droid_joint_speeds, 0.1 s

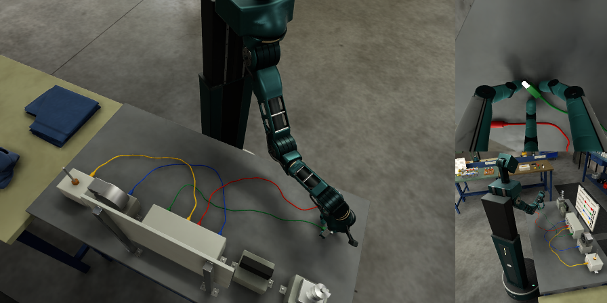R joints 5 37 74 31 -84 133, 615 13 16, 0 1 -100, -68 -73 0, 35, tips 0 -26 153, 21 12 152, -22 13 153. Torso joints 656. Base. Camera 689 -523 1032, -45 31 -83, 51 86 5

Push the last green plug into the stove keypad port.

[0.00, 0.00, 0.05, 0.00, -0.04, 0.03, 0.85, 0.000, 0.039, -0.013, -0.043, -0.029, -0.019, 0.051, -0.026, -0.019, 0.000, 0.000, 0.000, 0.00]
